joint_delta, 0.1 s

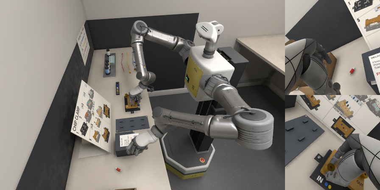R joints 111 35 -109 116 -122 59 -68, 523 -7 56, 0 1 -100, 99 12 0, 7, tips 16 33 134, 17 66 135, 7 47 77, -11 43 68. L joints 113 95 -122 128 -144 58 -82, 565 419 143, 32 11 -94, -89 -32 -34, 34, tips 14 -16 125, 16 -86 127, 7 -47 80, -11 -43 71. Torso joints 727. Base. Camera 571 818 891, -9 -73 -67, -99 14 -2

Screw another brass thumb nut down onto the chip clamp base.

R493429523437613661683493t501517495i502485495m500500497r500500497 L498499500500497500503501t500501500i500500500m500500500r500500500 T502 B500500500
